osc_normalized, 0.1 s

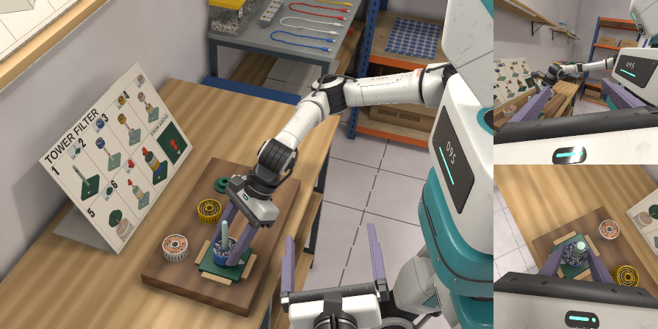R 571 -17 884, 42 28 -86, 55 -84 0, 57. L 379 156 1144, -7 -100 -7, -95 4 31, 128. Camera 518 733 1862, 0 -73 -69, -100 -1 1

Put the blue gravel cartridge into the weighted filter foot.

[0.000, 0.000, 0.000, 0.000, 0.000, 0.000, 0.26, 0.000, 0.000, 0.000, 0.000, 0.000, 0.000, -1.00]
